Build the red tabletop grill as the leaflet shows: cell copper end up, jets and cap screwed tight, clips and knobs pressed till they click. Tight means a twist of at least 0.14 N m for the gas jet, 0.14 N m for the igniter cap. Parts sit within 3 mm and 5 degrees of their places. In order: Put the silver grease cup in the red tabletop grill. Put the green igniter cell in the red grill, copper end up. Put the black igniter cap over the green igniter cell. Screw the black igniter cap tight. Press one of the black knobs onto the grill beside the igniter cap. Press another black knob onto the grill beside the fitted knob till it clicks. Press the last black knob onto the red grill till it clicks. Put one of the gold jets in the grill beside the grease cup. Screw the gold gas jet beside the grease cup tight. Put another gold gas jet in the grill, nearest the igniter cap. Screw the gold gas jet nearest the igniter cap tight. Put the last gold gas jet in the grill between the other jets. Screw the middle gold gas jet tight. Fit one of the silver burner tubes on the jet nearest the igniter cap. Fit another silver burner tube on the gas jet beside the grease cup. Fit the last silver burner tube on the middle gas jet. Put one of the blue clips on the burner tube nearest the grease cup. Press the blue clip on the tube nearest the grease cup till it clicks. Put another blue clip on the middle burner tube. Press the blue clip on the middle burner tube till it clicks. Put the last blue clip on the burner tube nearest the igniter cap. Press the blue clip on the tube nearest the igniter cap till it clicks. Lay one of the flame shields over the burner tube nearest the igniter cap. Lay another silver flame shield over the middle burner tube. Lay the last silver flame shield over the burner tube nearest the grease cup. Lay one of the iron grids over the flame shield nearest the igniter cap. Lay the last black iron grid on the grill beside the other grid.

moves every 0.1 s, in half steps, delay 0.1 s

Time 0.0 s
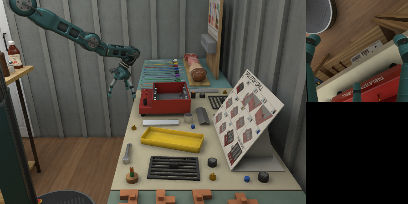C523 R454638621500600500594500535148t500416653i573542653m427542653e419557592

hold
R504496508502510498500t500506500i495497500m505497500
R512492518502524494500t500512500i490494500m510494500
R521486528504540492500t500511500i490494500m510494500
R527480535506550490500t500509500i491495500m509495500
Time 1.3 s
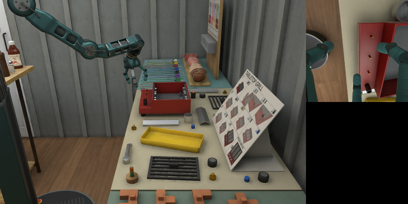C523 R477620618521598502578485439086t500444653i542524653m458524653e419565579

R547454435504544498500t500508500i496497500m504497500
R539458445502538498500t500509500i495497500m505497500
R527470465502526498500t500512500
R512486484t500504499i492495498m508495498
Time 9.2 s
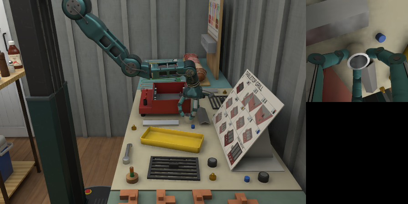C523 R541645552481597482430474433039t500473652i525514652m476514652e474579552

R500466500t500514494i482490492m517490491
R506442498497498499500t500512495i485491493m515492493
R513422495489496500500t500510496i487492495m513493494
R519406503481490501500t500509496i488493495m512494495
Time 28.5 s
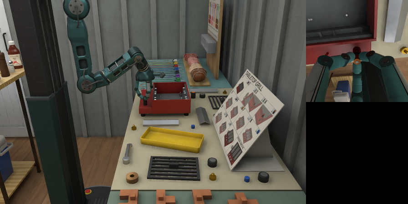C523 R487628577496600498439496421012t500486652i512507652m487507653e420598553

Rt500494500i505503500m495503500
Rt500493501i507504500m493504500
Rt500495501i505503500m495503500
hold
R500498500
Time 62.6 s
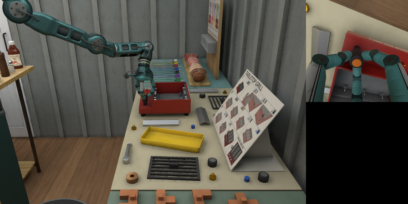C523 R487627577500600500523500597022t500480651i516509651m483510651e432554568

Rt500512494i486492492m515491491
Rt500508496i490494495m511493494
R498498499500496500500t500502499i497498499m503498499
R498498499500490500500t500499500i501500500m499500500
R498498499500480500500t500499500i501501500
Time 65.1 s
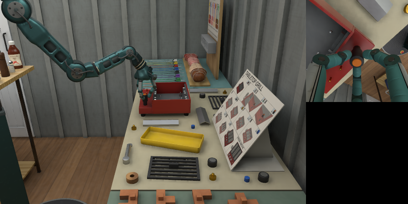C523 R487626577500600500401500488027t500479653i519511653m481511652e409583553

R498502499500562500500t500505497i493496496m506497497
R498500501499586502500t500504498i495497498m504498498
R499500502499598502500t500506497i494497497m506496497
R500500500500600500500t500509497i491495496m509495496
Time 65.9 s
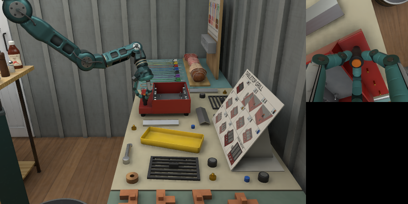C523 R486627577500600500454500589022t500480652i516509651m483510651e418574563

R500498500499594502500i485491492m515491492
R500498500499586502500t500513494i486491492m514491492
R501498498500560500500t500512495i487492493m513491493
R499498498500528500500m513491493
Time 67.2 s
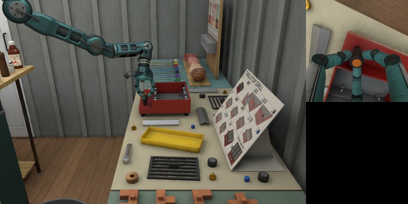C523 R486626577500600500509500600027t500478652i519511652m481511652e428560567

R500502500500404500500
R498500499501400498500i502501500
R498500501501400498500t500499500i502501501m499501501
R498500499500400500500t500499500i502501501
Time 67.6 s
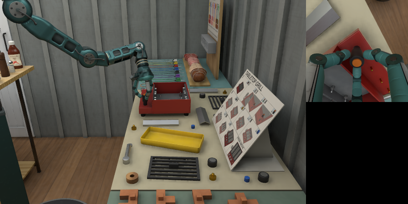C523 R486627577499600501453499588031t500476652i520512651m479512651e419572564

R501500498500398500500t500499500m499501501
R501500498501398498500t500499500
R501502498501400498500
R501500498500402500500
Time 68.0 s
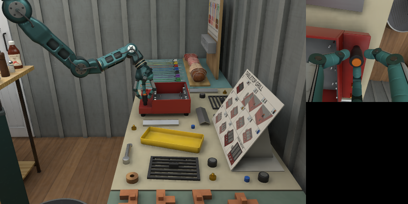C523 R486627577499600500406499534034t500475652i522512652m478513652e411581557

R501500498501428498500
R500500500501468498500
hold
hold
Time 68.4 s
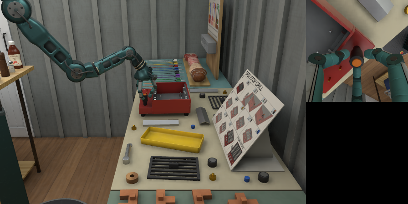C523 R486627577500600500401500484034t500474652i522512652m478513652e408584553

R500500500500504500500t500501500m501500500
R498500499500508500500t500504500i496498500m504498500
R498500499500516500500
R500500500499530502500t500504500m504498500
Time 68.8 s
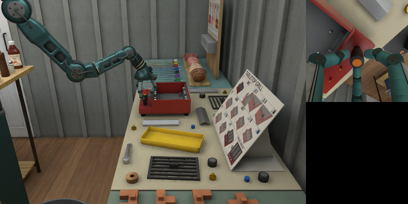C523 R486627577500600500401500488030t500477652i520512652m480512652e408584553

R500500500499558502500t500503499i497498499m504498499
R500500500500584500500t500509496i489494494m511493494
R500500500500598500500t500512494i484491491m516491491
R500498500500600500500t500512494
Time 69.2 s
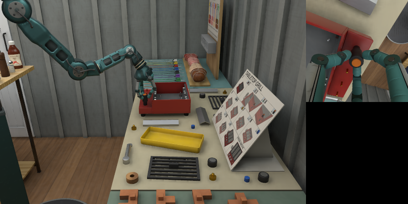C523 R486627577499600500403499525024t500479652i517510651m483510652e410582556

R500498500498600499500t500513494i485491492m516491491
R500498500498600499500t500515493i484491491m518490489
R501498498500602500500i483490490m518489489
R501498498500600500500
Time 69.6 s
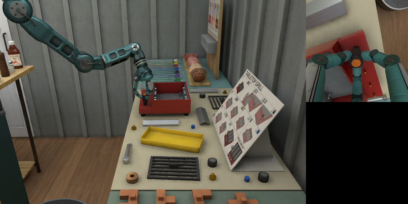C523 R486627578500600500452500588022t500480651i516509651m484509651e420571564

R501496498499594502500i484490490
R501498498499586502500
R499496498500564500500
R499496498500532500500
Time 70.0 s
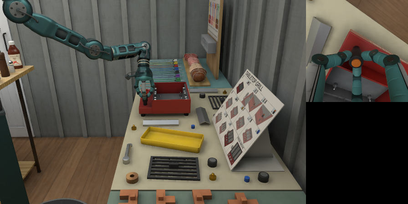C523 R487627578500600500509500600022t500480651i516509651m484509651e429559567

hold
hold
Rt500514493i485491491m517489490
R499496498502496501500t500507497i492495496m508495496
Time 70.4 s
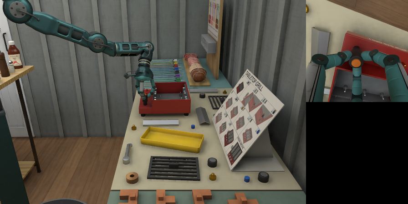C523 R487627578500600500523500597022t500480651i516509651m484509651e432553568

R499496498502490501500t500499500i500500501m501500500
R497498497500482500500i501500500m499500500
R499498498501468498500t500498500i501501500m499501500
R499500498502440499500t500498500i501501499m499501499
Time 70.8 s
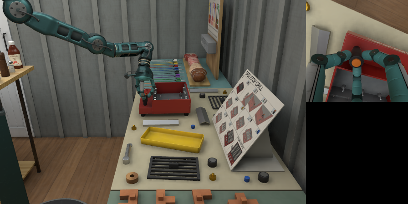C523 R486627577500600500518500598025t500478652i518510652m482510652e431556568

R500502500502414501500
R500502500500402500500
R499500502500398500500
R498500501501398498500
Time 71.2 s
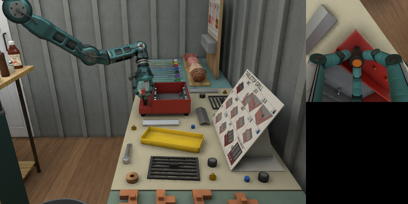C523 R486627577499600500456499590029t500476652i519511651m480511651e419573563

R498500499501400498500
R499500498501400498500i501500500m499500500
R501500498501400498500
R501502498500400500500
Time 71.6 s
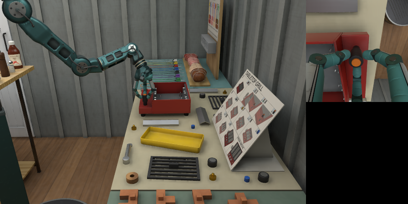C523 R486627577499600500407499537029t500476652i519511651m480511651e410582557

R502500501500406500500t500499501i502501501m499501501
R502498501501440498500i502501501m498501501
R501500498501476498500t500498500i502501501
Rt500499500i502501501
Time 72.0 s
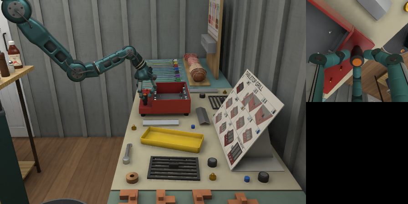C523 R486627577500600499401500486032t500475652i520512652m479512652e409583553

Rt500499500
Rt500502500i498499500m502499500
R500500500500504500500t500505500i496498500m503498500
R500500500500508500500
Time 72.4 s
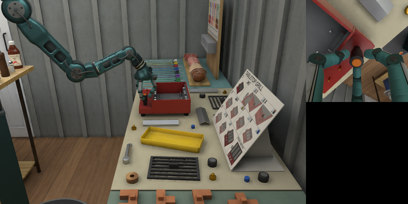C523 R486627577500600500401500484032t500475652i521512652m479512652e408584553

R500500500500518500500t500501500i499499500m501500500
R500500500499530502500t500506498i492496497m508496497
R498500501499558502500t500512494i485491492m515491492
R498500501500584500500t500511495i487492493m513492493
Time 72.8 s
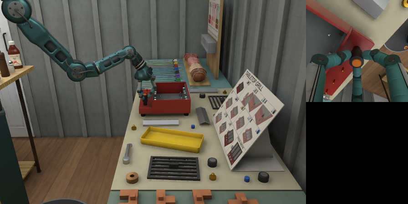C523 R486627577499600500400499509023t500479652i517510652m483510651e409583555

R499500502500598500500
R499498502500600500500t500510495i487492493m514492493
R499498502498600499500t500512494i485491491m516491491
R499498502498602499500t500513494i484491491m517490491
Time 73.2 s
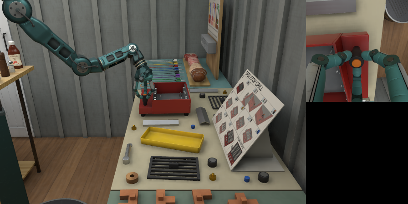C523 R486627577500600501424499565023t500480651i516509651m483510651e413579560

R500498500500602500500i483490490m517490490
R500498500500600500500t500514494m518489490
R500498500499594502500
R500498500499586502500
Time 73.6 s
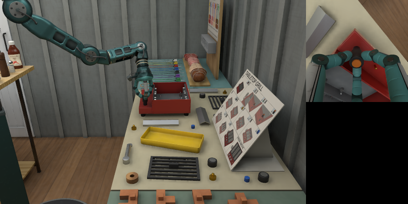C523 R486627577500600501494499600022t500480651i516509651m483510651e426563566

R500498500499564502500t500513494
R500498500500530500500
R501498498500508500500t500512494i484491491m517490491
hold
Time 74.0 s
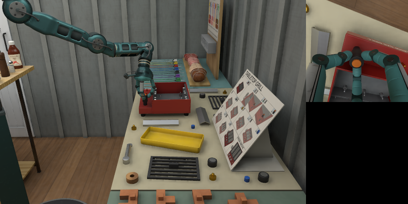C523 R486627577500600500523500597022t500480651i516509651m483510651e432554568

hold
hold
hold
R500498500500496500500t500508496i489494494m512493494
R500498500500492500500t500502499i497498499m504498499
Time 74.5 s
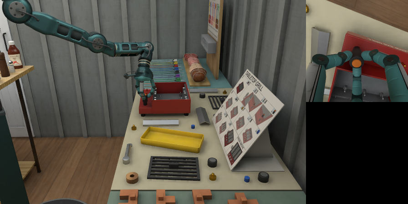C523 R486627577500600500522500598022t500480651i516509651m483510651e432554568

R499498498500484500500t500499500i501500500m499500500
R499498498500470500500t500499500i501501500m499501500
R500500500500442500500t500498500i501501500m499501500
R499500502500416500500t500498500i501501500m499501500
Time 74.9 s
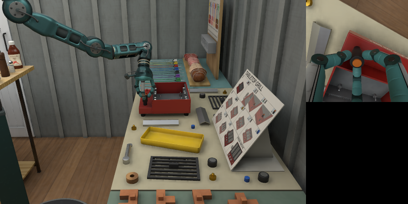C523 R487627577500600501498499600027t500478652i518511652m481511652e427562567

R498500501500402500500
R498500499500398500500
R499502498501398498500t500499500i502501500m499501500
R499502498501400498500
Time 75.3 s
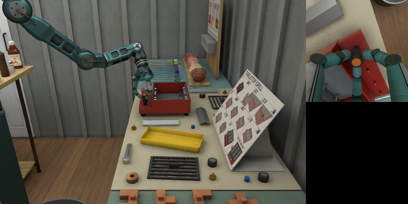C523 R486627578499600500440499580029t500477652i519511652m480511652e419573563

R499502498500400500500t500499500
R500500500500400500500i502501500m499501500
R500500500501400498500t500499500
R500500500501406498500t500499501m498501501
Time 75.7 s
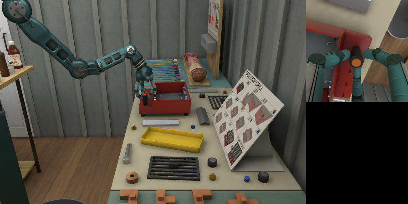C523 R486627578499600500401499511033t500475652i521512652m479512652e409583555

R501500498501440498500t500499501i501501501
hold
hold
R500500500
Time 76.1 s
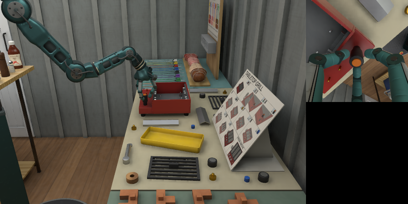C523 R486627577500600500401500484035t500474653i523513653m478513653e408584553

Rt500503500i497498500m503498500
R500498500500502500500t500505500i495497500m505497500
R500498500500506500500t500503500i497499500m503499500
R500500500500516500500t500508497i490494496m510494496
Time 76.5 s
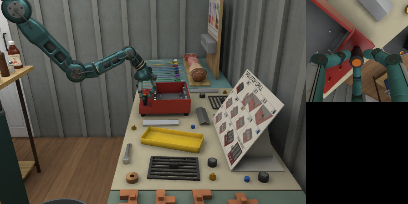C523 R486627577500600500401500486028t500478653i519511653m481511653e408584553

R500502500499532502500t500510496i488493494m512493494
R500500500499560502500t500506498i494497497m507496497
R500500500500584500500t500506498i494497497m507496497
R498500499500596500500t500507497i493496496m508495496
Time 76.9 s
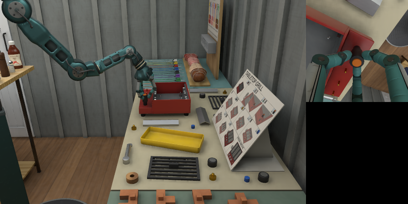C523 R486627577499600500403499526024t500479652i517510652m483510652e410582556

R498500499500600500500t500508497i492495496m509495496
R500500500498602501500i491495496m510494495
R500500500498602501500t500509496m511494494
R498500499500600500500
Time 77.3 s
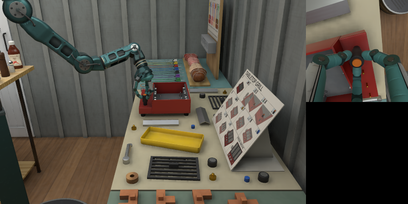C523 R487627577500600500438500578023t500480652i517510651m483510652e415576561

R498498499500598500500m510494495
R498498499499592502500i490494495
R498500499499584502500t500509496m511493494
R498498499500564500500
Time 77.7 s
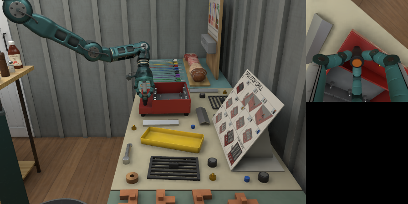C523 R487627577500600500501500600023t500480652i517510652m483510652e426563567

R498498499500532500500i489493494
Rm512493494
Rt500509496
Rt500510496
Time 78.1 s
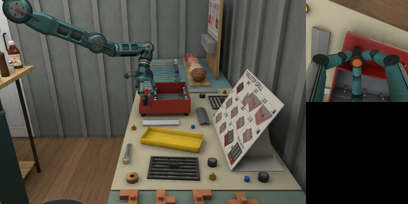C523 R487627577500600500523500597023t500480652i517510651m483510652e432554568

Rt500505498i494496497m506496497
R498498499500496500500t500499500i499500500m501500500
R498498499500488500500i501500500m499500500
R498500499500476500500t500498500i501501500m499501500
R498500499500454500500t500498500i502501500m499501500
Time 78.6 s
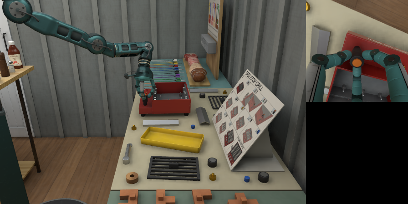C523 R487627577500600500515500599027t500479652i518511652m481511652e430557568

R499500502502426501500t500497500i502501500m498501500
R499500502500408500500m498501499
R500500500501400498500i502501500
R498500499501400498500t500499500i502501500m499501500
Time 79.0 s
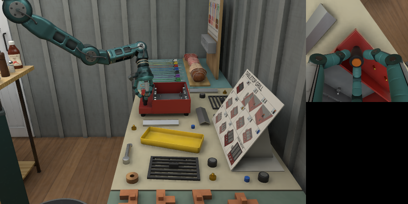C523 R486627578499600500464499593031t500476652i520512652m479512652e423567565

R499502498500400500500t500499500
R501500498500400500500m499501501
R501500498501400498500t500499500i501501500
R501500498501400498500
